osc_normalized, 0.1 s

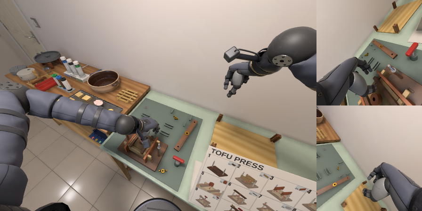R 513 -220 1223, 0 0 -100, 100 0 0, 17, tips 15 24 124, 15 69 125, 6 43 74, -10 40 66, -22 39 60. L 446 78 960, 6 2 -100, -75 66 -3, 39, tips 15 -20 125, 24 -73 125, 6 -74 125, -10 -41 61, -22 -39 55. Base. Camera 130 8 1514, 69 7 -72, 10 -99 0

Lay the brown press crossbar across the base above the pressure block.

[0.000, 0.000, 0.000, 0.000, 0.000, 0.000, 0.66, 0.000, 0.000, 0.000, 0.000, 0.000, 0.000, 0.000, 0.000, 0.000, 0.000, 0.000, 0.000, 0.000, 0.000, 0.000, 0.042, -0.105, -0.030, 0.004, -0.017, -0.173, 0.19, 0.000, 0.000, 0.000, 0.000, 0.000, 0.000, 0.000, 0.000, 0.000, 0.001, 0.002, 0.008, 0.001, -0.001, 0.010, 0.000, 0.000, 0.000]
